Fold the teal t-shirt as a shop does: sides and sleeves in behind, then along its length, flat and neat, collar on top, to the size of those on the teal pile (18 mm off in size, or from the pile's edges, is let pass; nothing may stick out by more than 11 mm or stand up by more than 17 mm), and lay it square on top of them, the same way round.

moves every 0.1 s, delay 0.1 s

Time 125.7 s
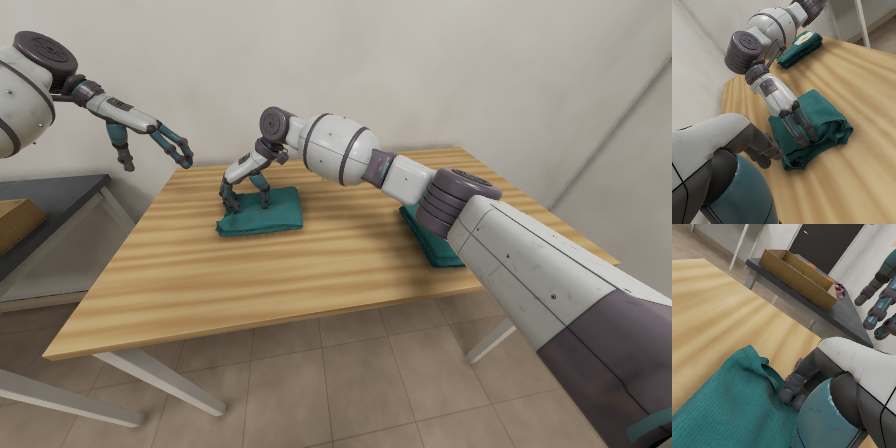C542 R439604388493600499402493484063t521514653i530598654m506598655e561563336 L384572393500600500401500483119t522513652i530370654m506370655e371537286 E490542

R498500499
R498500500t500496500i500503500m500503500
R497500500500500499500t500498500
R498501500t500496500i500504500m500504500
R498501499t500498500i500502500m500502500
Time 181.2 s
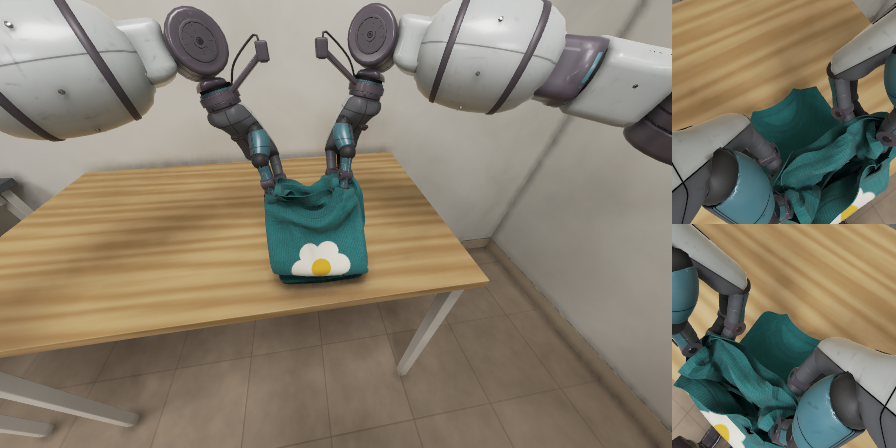C542 R509564350502567426466570562000t526550652i532572654m506569653e619518323 L474563344529567432494430429000t522447651i530428654m505431653e371519285 E490542

hold
R500500500
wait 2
R499503505498500500500 L499503505498500500500
R498506509496500499500 L499506509496499500500
R498509513495499499500 L498509513495499499500
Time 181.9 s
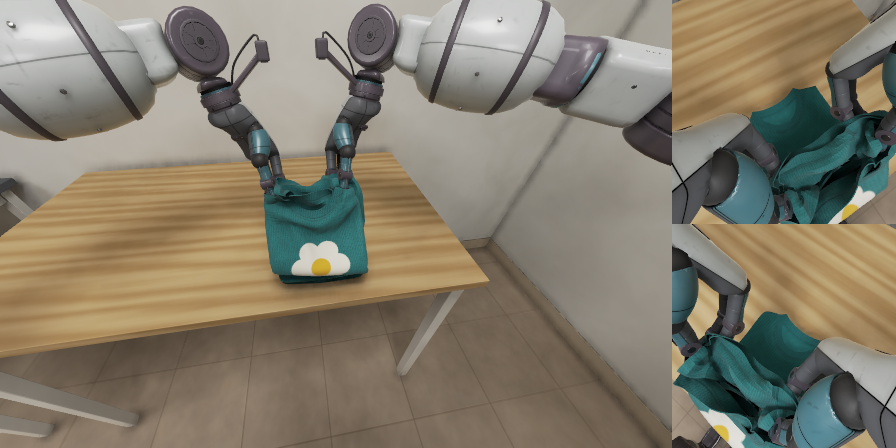C542 R508564351502566425466571561000t526550652i531572654m506569653e617520324 L474564345528566430493429430000t521447651i529428654m505431653e373520287 E490542

R498509515495499499500 L497510514495499499500
R497511516495499499500 L497511515495499499500
R497512515495499499500 L498512515495499499500
R497514516494499499500 L498515515494499498500
R497515515494499498500 L498516514494500498500e511509511
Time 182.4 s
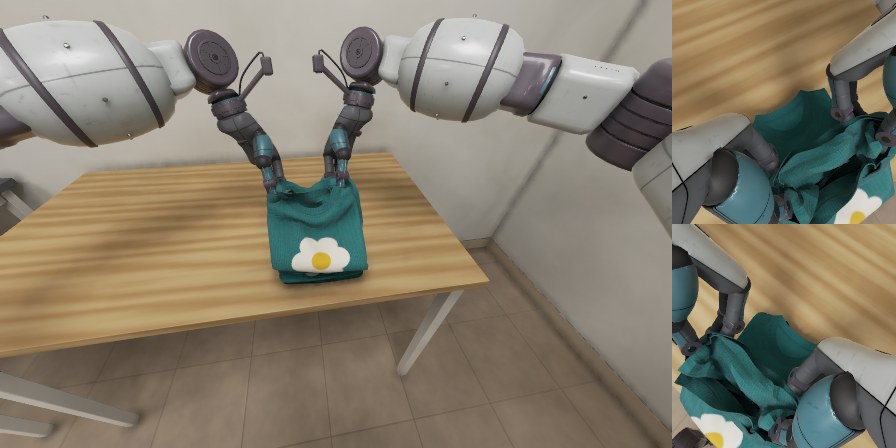C542 R507569358504559419466577554000t526550652i532572654m506569653e611523327 L473569352531559425493423437000t521447651i529428654m505431653e376524291 E490542

R498516515494499498500 L497516513494500499500e511507510
R498515513494499498500t500529487 L497515512494499499500
R498515511494500499500 L498515510495499499500
R498515510495500499500 L498515509495499499500
R498512509496499499500 L499513508496499499500
